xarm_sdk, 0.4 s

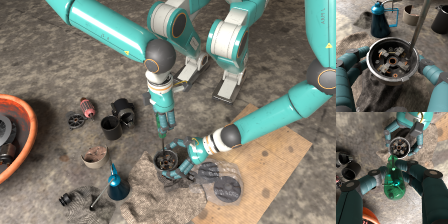R 484 60 264, 2 -3 -100, 53 85 -2, 13, tips 0 -14 145, 12 13 145, -12 18 146. L 502 80 80, 54 -69 -49, -79 -61 -2, 72, tips 0 46 145, 12 -43 146, -12 -43 146. Camera 828 325 846, -51 -36 -78, -54 84 -4
right.set_servo_cartesian([484.2, 59.5, 264.0, -179.0, 1.7, 147.8])
right.set_gripper_position(87)
right.move_thumb(0.0, -14.5, 144.6)
right.move_index(11.5, 13.0, 145.5)
right.move_middle(-11.5, 18.1, 146.2)
left.set_servo_cartesian([502.4, 79.9, 80.0, -177.5, -60.6, -54.7])
left.set_gripper_position(488)
left.move_thumb(0.0, 46.4, 145.4)
left.move_index(11.5, -43.4, 146.5)
left.move_middle(-11.5, -42.9, 146.4)

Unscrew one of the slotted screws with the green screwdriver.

right.set_servo_cartesian([484.2, 58.8, 262.1, -178.9, 1.7, 151.4])
right.set_gripper_position(0)
right.move_thumb(0.0, 13.6, 129.4)
right.move_index(11.5, -5.7, 136.7)
right.move_middle(-11.5, -9.7, 132.4)
left.set_servo_cartesian([502.4, 80.1, 81.7, -178.0, -60.7, -54.2])
left.set_gripper_position(388)
left.move_thumb(0.0, 12.1, 137.8)
left.move_index(11.5, -14.5, 141.5)
left.move_middle(-11.5, -14.9, 141.4)
